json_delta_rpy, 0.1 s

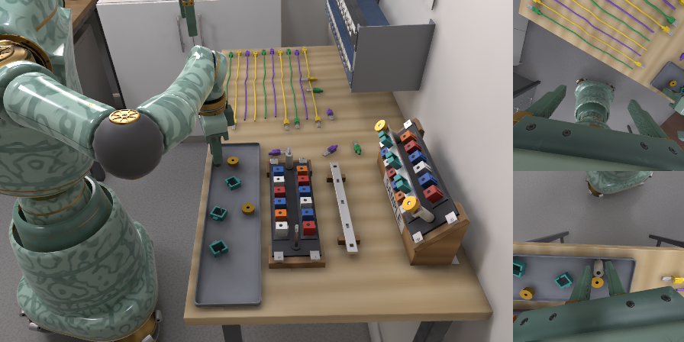R 446 -244 36, 0 0 -100, 1 100 0, 25. L 457 48 228, 0 0 -100, 0 -100 0, 110. Camera 360 -968 625, 18 72 -67, 96 -27 -4

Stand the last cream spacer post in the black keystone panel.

{"right": {"grip": 0.00}}
